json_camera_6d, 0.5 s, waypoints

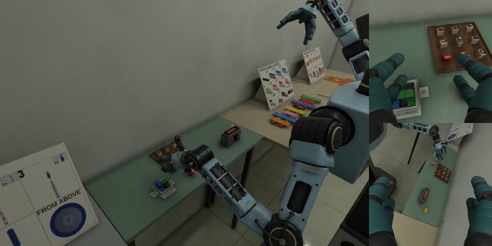R 468 -389 922, -58 81 -13, -82 -57 12, 112, tips 19 -66 131, 19 66 131, -19 66 131, -19 -66 131. L -52 154 888, -47 19 86, 82 -27 51, 74, tips 19 45 131, 19 -45 131, -19 -45 131, -19 45 131. Base. Camera 688, 2 -86 -51
{"right": {"position": [0.468, -0.389, 0.922], "rotation": [-0.021, -0.173, -0.985, -0.815, -0.567, 0.117], "gripper": 0.112, "thumb": [0.019, -0.066, 0.131], "index": [0.019, 0.066, 0.131], "middle": [-0.019, 0.066, 0.131], "ring": [-0.019, -0.066, 0.131]}, "left": {"position": [-0.052, 0.154, 0.888], "rotation": [-0.331, -0.943, 0.030, 0.819, -0.272, 0.505], "gripper": 0.074, "thumb": [0.019, 0.045, 0.131], "index": [0.019, -0.045, 0.131], "middle": [-0.019, -0.045, 0.131], "ring": [-0.019, 0.045, 0.131]}, "base": [0.000, 0.000, 0.000]}

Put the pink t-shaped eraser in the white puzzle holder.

{"right": {"position": [0.468, -0.389, 0.922], "rotation": [-0.021, -0.172, -0.985, -0.815, -0.567, 0.116], "gripper": 0.112, "thumb": [0.019, -0.066, 0.131], "index": [0.019, 0.066, 0.131], "middle": [-0.019, 0.066, 0.131], "ring": [-0.019, -0.066, 0.131]}, "left": {"position": [-0.013, 0.149, 0.893], "rotation": [0.035, -0.991, 0.133, 0.999, 0.035, -0.005], "gripper": 0.074, "thumb": [0.019, 0.046, 0.131], "index": [0.019, -0.045, 0.131], "middle": [-0.019, -0.045, 0.131], "ring": [-0.019, 0.045, 0.131]}, "base": [0.000, 0.000, -0.001]}
